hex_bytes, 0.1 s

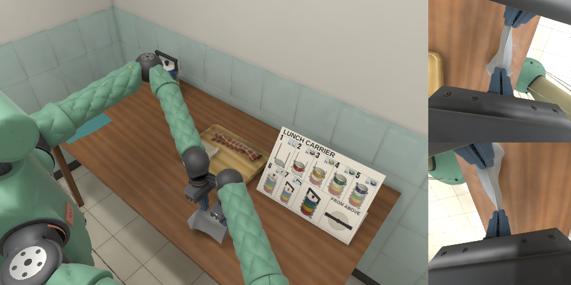R 34 984 669, -3 100 2, 66 0 75, 2. L -39 984 733, 11 99 -10, -66 0 -75, 2. Base. Camera 1931, 0 68 74, 100 1 0

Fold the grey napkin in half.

7CC7C4847800800800F6C82B84084E800800800F6C800800800
